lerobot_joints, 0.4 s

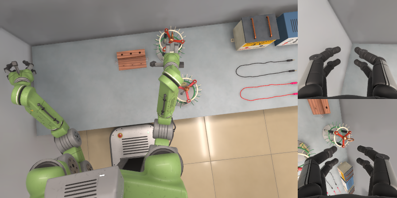R joints 13 -20 87 81 49 -134 45, 544 -304 384, 65 -16 -74, 74 -8 67, 50, tips 19 -33 147, 18 33 147, -18 33 147, -18 -33 147. L joints 20 -19 83 77 26 -110 104, 561 415 388, 67 42 -61, 22 -90 -38, 34, tips 18 25 147, 18 -25 147, -18 -26 146, -18 27 146. Torso joints 735. Base. Camera 235 -180 1345, 11 1 -99, -11 -99 -2
{"right_j1.pos": 12.7, "right_j2.pos": -19.6, "right_j3.pos": 86.9, "right_j4.pos": 80.6, "right_j5.pos": 49.2, "right_j6.pos": -134.1, "right_j7.pos": 44.8, "right_grip.pos": 40, "right_thumb_x.pos": 18.6, "right_thumb_y.pos": -33.1, "right_thumb_z.pos": 146.7, "right_index_x.pos": 18.4, "right_index_y.pos": 33.1, "right_index_z.pos": 146.6, "right_middle_x.pos": -18.4, "right_middle_y.pos": 32.6, "right_middle_z.pos": 146.6, "right_ring_x.pos": -18.4, "right_ring_y.pos": -33.4, "right_ring_z.pos": 146.8, "left_j1.pos": 19.7, "left_j2.pos": -18.5, "left_j3.pos": 83.4, "left_j4.pos": 77.3, "left_j5.pos": 25.6, "left_j6.pos": -110.0, "left_j7.pos": 104.4, "left_grip.pos": 27, "left_thumb_x.pos": 18.4, "left_thumb_y.pos": 25.1, "left_thumb_z.pos": 147.0, "left_index_x.pos": 18.4, "left_index_y.pos": -24.8, "left_index_z.pos": 146.8, "left_middle_x.pos": -18.4, "left_middle_y.pos": -26.3, "left_middle_z.pos": 146.4, "left_ring_x.pos": -18.4, "left_ring_y.pos": 26.7, "left_ring_z.pos": 146.0, "t1.pos": 735.3, "forward.pos": 0.0, "left.pos": 0.0, "turn_left.pos": 0.0}

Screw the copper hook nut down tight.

{"right_j1.pos": 13.0, "right_j2.pos": -5.9, "right_j3.pos": 86.1, "right_j4.pos": 62.3, "right_j5.pos": 54.6, "right_j6.pos": -140.8, "right_j7.pos": 48.5, "right_grip.pos": 18, "right_thumb_x.pos": 18.6, "right_thumb_y.pos": -17.5, "right_thumb_z.pos": 146.8, "right_index_x.pos": 18.4, "right_index_y.pos": 18.7, "right_index_z.pos": 146.7, "right_middle_x.pos": -18.4, "right_middle_y.pos": 18.1, "right_middle_z.pos": 146.6, "right_ring_x.pos": -18.4, "right_ring_y.pos": -18.3, "right_ring_z.pos": 146.8, "left_j1.pos": 19.7, "left_j2.pos": -18.8, "left_j3.pos": 84.2, "left_j4.pos": 76.5, "left_j5.pos": 25.4, "left_j6.pos": -109.7, "left_j7.pos": 104.3, "left_grip.pos": 27, "left_thumb_x.pos": 18.4, "left_thumb_y.pos": 25.2, "left_thumb_z.pos": 147.0, "left_index_x.pos": 18.4, "left_index_y.pos": -24.8, "left_index_z.pos": 146.7, "left_middle_x.pos": -18.4, "left_middle_y.pos": -26.3, "left_middle_z.pos": 146.3, "left_ring_x.pos": -18.4, "left_ring_y.pos": 26.6, "left_ring_z.pos": 146.1, "t1.pos": 734.3, "forward.pos": 0.2, "left.pos": 0.1, "turn_left.pos": 0.0}
